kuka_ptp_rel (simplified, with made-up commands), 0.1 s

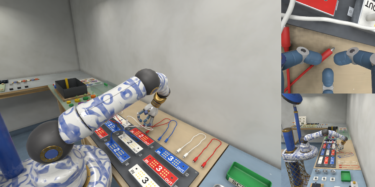R joints 13 64 38 70 -12 71 -60, 551 158 32, -35 32 -88, 26 94 24, 21, tips 0 -19 133, 16 9 133, -16 9 132. Torso joints 570. Base. Camera 42 -385 538, 62 69 -37, 75 -66 1

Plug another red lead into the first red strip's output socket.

GRIP(21.2)
